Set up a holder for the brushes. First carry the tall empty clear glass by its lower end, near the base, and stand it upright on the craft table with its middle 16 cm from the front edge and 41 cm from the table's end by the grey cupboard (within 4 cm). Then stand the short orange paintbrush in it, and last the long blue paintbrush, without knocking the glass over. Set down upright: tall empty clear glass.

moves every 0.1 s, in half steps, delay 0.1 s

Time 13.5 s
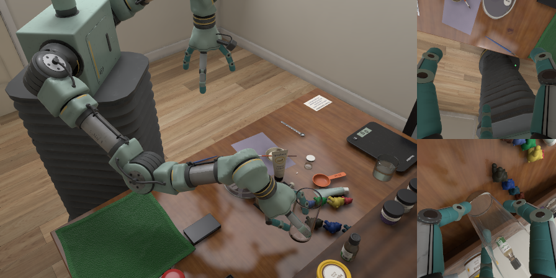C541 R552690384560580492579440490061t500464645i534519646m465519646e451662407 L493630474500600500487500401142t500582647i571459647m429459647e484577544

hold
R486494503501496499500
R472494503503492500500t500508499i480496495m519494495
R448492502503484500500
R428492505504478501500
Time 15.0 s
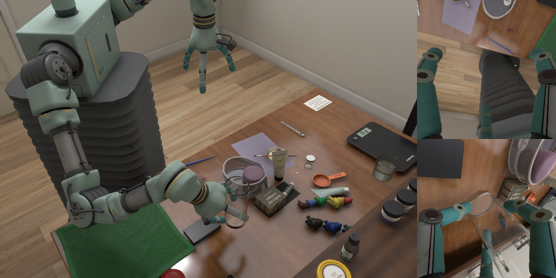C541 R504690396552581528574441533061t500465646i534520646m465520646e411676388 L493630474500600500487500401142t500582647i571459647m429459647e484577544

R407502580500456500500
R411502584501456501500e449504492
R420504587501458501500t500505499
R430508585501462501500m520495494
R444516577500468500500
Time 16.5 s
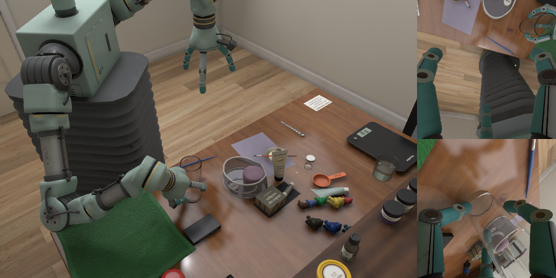C541 R477702424533581548551441563061t500464646i534520646m465520646e394683392 L493630474500600500487500401142t500582647i571459647m429459647e484577544

R499498504t500503499i485495496m515495496 Lt500496500i496502500m504502500
R499500504500502497500t500501500i495499499m505499499 Lt500488500i489506500m511506500
Rt500499500i501500500m499500500 Lt500488500i490506500m510506500
Rt500498500i502502500m498501500 Lt500490500i491506500m509506500
Rt500497500i502502500m498502500 Lt500494500i491506500m509506500
Rt500496500i503502500m497502500 Lt500495500i490506500m510505500
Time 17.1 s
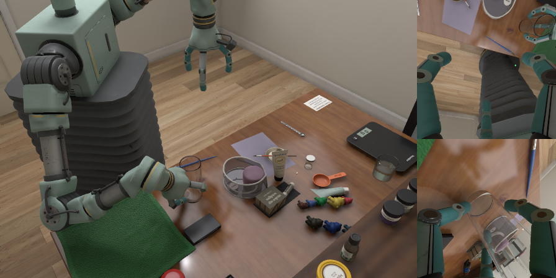C541 R477702425535580548550441563067t500462646i537521646m463522646e393684393 L493630474500600500487500401114t500567647i556468647m444468647e484577544

R497496497t500487500i510506500m490506500 Lt500495500i490505500m510505500
R494492494t500485500i510506500 Lt500494500i490505500m510505500
R487486487 Lt500493500i490505500m510506500
R482476482t500494500 Lt500492500i490506500m510506500
R474462472m499500500e486474466 Lt500491499i490506496m510506496
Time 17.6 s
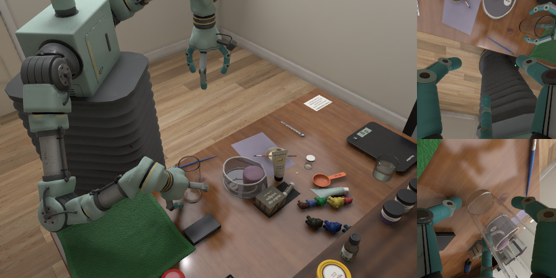C541 R476700422535580548551441563092t500446646i546527647m453527647e392683391 L493630474500600500487500401085t500556647i541476647m459476647e484577544

R470450465e483464458 Lt500491500i490506492m510506492
R469442463e483456452 Lt500491500i490506489m510506489
R472440466e483452452 Lt500490498i490506489m510506489
R477450475e488458460 Lt500488493i490506493m510506493
R483462483e493470473 Lt500488489i491505496m509505496
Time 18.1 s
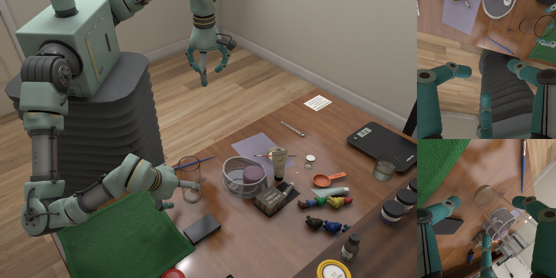C541 R470689415535580548551441563092t500446646i547527646m453527647e387674382 L493630474500600500487500401049t500540642i525486633m475486633e484577544

R489478492e499482484 Lt500488488i491505499m509505499
R494488497e503492494 Lt500490492i495503499m505503499
Re504498499 Lt500492496i496503500m504503500
Lt500494499i496502500m504502500
Lt500495500
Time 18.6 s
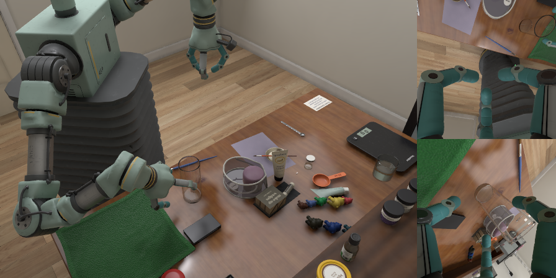C541 R469687414535580548551441563092t500446646i547527646m453527647e387672379 L493630474500600500487500401029t500527632i518490633m482490633e484577544

Lt500495500
Lt500494500
L496496504t500495500
R499498501 Lt500499499i498501499m502501499
L496494504t500496498i493504496m507504496
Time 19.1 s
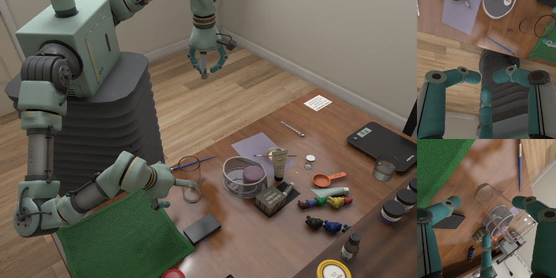C541 R469687414535580548551441563092t500446646i547527646m453527647e387672380 L493630474500600500487500401020t500520632i515491632m485491632e484577544

Lt500499499i498501499m502501499
Lt500495498i495503497m505503497
L497498503t500500501i504498502m496498502
hold
L501504504499498499500
L510514501497490500500t500501501
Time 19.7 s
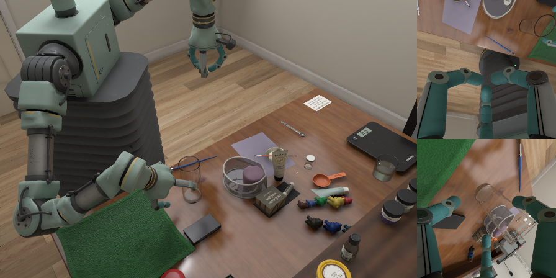C541 R469687414535580548551441563092t500446646i547527646m453527647e387672380 L493629475500600500487500401017t500517632i514492632m486492632e484577544

L524532501494480500500
L540554500492466503500
L557578500489456503500
L571598500487444504500
L579610500484438504500
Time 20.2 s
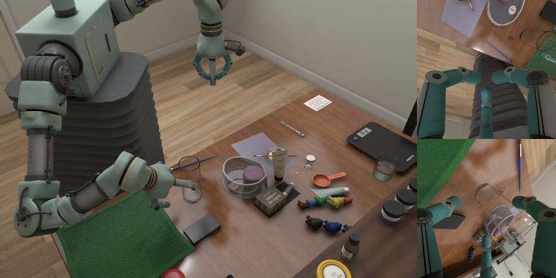C541 R469687414535580548551441563092t500446646i547527646m453527647e387672380 L500640474499600495508495400019t500518632i515491632m485491632e488588546

L579616500483436506500
L578618498484436507500
L578620498484438507500
L576622497486438509500
L575622498484440510500
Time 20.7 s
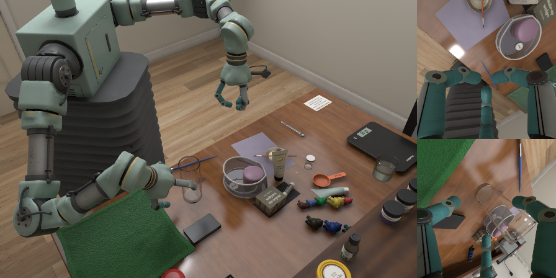C541 R469687414535580548551441563092t500446646i547527646m453527647e386672380 L518666473499599483553487416019t500518632i515491632m485491632e492610548

L569618498486444511500
L562608500487450510500
L549588498489460509500
L537564500492470506500
L521538501494480503500
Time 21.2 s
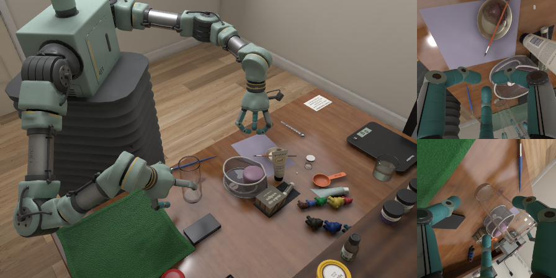C541 R469687414535580548551441563092t500446646i547527646m453527647e386672380 L532690472498597474581486444019t500518632i515491632m485491632e490627543

L510518501
hold
hold
hold
L497504500
L497514497
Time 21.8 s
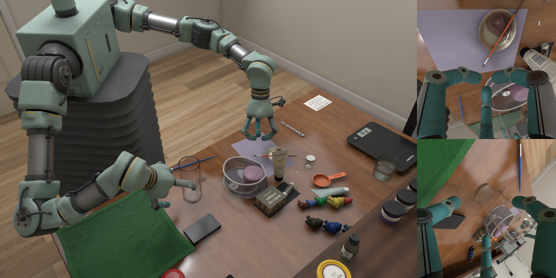C541 R469687414535580548551441563092t500446646i547527646m453527647e386672380 L535693472499596472585486449019t500518632i515491632m485491632e490629542

L496532493
L496546487
L493556484500498500500
L494560483
L494552486
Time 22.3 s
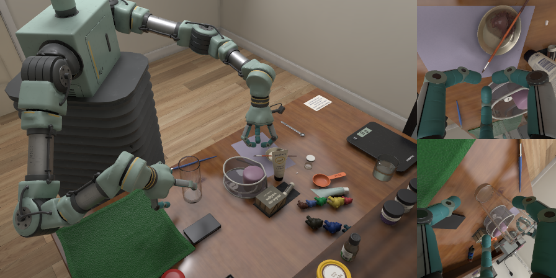C541 R469687414535580548551441563092t500446646i547527646m453527647e386672380 L534702469499596472585486449019t500518632i515491632m485491632e487635536

L496540490
L497524494
L497512500
L497504500
hold
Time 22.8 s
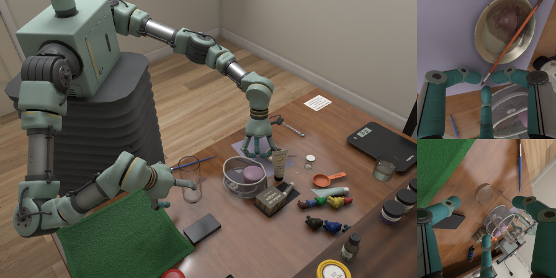C541 R469687414535580548551441563092t500446646i547527646m453527647e386672380 L534710467499596472585486450019t500518632i515491632m485491632e485638532

hold
hold
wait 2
L496494504
hold
hold
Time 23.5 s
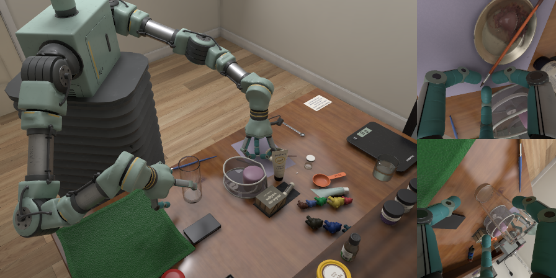C541 R469687414535580548551441563092t500446646i547527646m453527647e386672380 L534710467500596472585486450019t500518632i515491632m485491632e485638532

hold
Lt500496500i497502500m503502500
Lt500495500i496502500m504502500
Lt500495500
Lt500496500i496502500m504502500
Lt500496500i496502500m504502500
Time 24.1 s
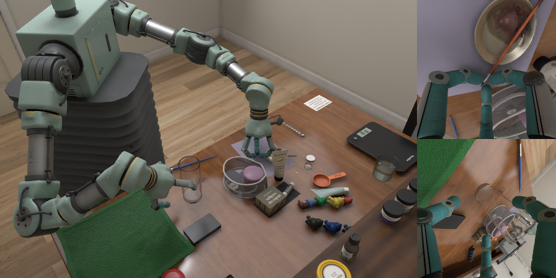C541 R469687414535580548551441563092t500446646i547527646m453527647e386672380 L534710467500596472585486450011t500513632i512493632m488493632e485638532

Lt500496500i496502500m504502500
Lt500496500i496502500m504503500
Lt500495500i501500500m504503500
L497498503t500495500m505503500
Lt500499498i498502498m502501498
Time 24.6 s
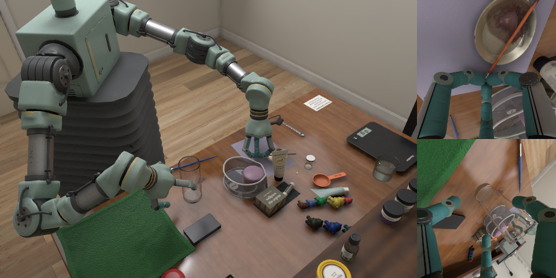C541 R469687414535580548551441563092t500446646i547527646m453527647e386672380 L534710467500596472585486450002t500508633i509494633m493496633e485638532

Lt500498497i494504497m504502496
Li494504496
L497494503
L497490503
L497482506
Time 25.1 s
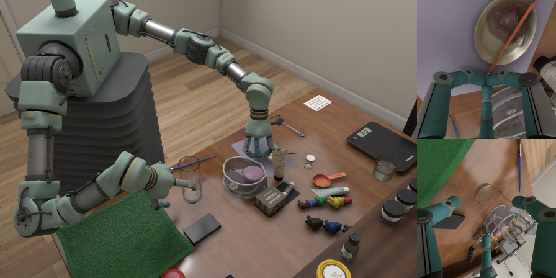C541 R469687414535580548551441563092t500446646i547527646m453527647e386672380 L534710467499596472585486450002t500508633i509495633m493497633e485638532

L496472510
L496458516
L496444518
L499434521501500501500
L497432520e510470524
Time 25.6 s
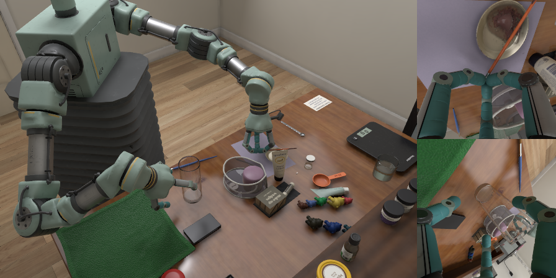C541 R469687414535580548551441563092t500446646i547527646m453527647e386672380 L534703469500596472585486450002t500508633i509495633m493497633e488633538

L497444517
L497458514
L499476510
hold
hold
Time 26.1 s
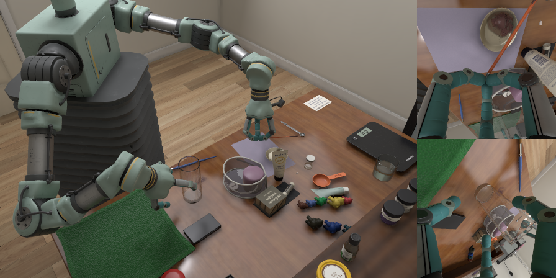C541 R469687414535580548551441563092t500446646i547527646m453527647e386672380 L534693472499596473585487450002t500508633i509495633m493497633e490630542

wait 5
L499498501
hold
hold
hold
L493484499494498503500
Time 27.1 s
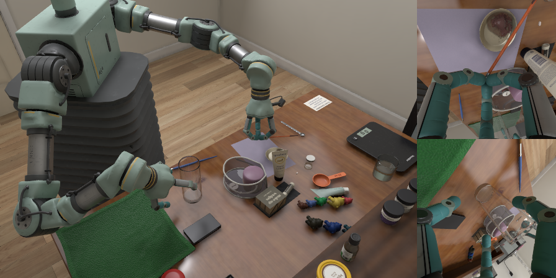C541 R469687414535580548551441563092t500446646i547527646m453527647e386672380 L534693471499596473585487450002t500508633i509495633m493497633e489630541

L487468496490492507500
L480442489482486513500
L472422483475478520500
L463402475468472530500
L455388469462468536500
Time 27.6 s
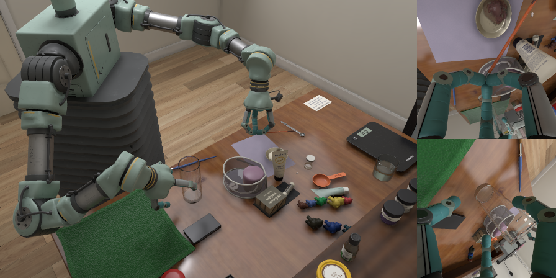C541 R469687414535580548551441563092t500446646i547527646m453527647e386672380 L529679467491590457593492464002t500508633i509495633m493497633e491628548

L446382463459468541500
L440384458458466545500
L435390452458468554500
L429396447458468557500
L423406441458472560500
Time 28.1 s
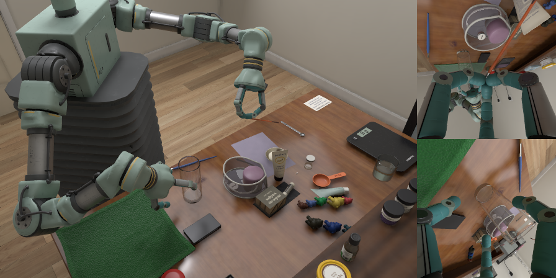C541 R469687414535580548551441563092t500446646i547527646m453527647e386672380 L516655456477566429597520487002t500508633i509495633m493497633e490631554

L416414437458474562500
L412426433458478568500e472590469
L406436427459482572500e460602455
L403450421462488572500e449608438
L401460418464492571500
